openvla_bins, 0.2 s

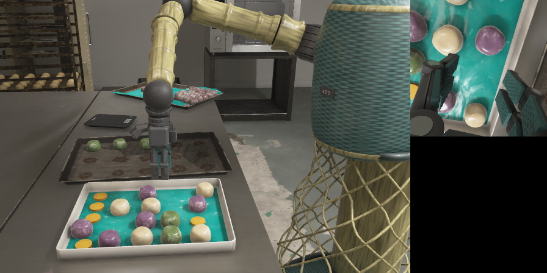R -133 99 1125, -1 93 37, 1 -37 93, 64. Base. Camera 614, 1 -93 -37

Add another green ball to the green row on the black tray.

137 141 97 128 119 125 145 128 128 128
